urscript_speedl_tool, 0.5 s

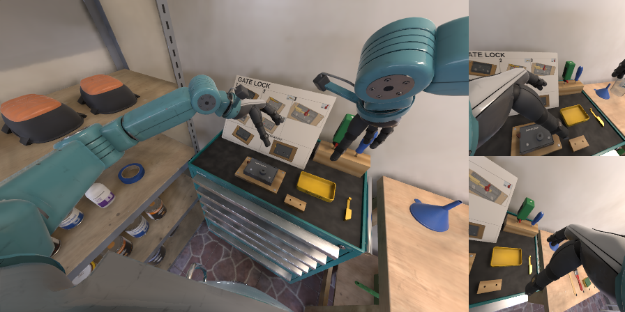R 278 260 270, 0 100 0, 91 0 42, 96, tips 15 -12 123, 21 106 124, 4 106 125. L 115 293 380, 65 68 -33, -45 0 -89, 96, tips 15 12 123, 21 -106 124, 4 -106 125. Base. Camera 542, 0 73 69, 100 0 0

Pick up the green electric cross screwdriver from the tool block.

speedl(in_tool([0.000, 0.000, 0.000, 0.00, 0.00, 0.00]), a=5) # right
rq_move(0) # right
set_thumb([0.000, 0.000, 0.000]) # right
set_index([0.000, 0.000, 0.000]) # right
set_middle([0.000, 0.000, 0.000]) # right
speedl(in_tool([0.000, 0.000, 0.000, 0.00, 0.00, 0.00]), a=5) # left
rq_move(0) # left
set_thumb([0.000, 0.000, 0.000]) # left
set_index([0.000, 0.000, 0.000]) # left
set_middle([0.000, 0.000, 0.000]) # left
set_base([0.021, 0.001, 0.142])
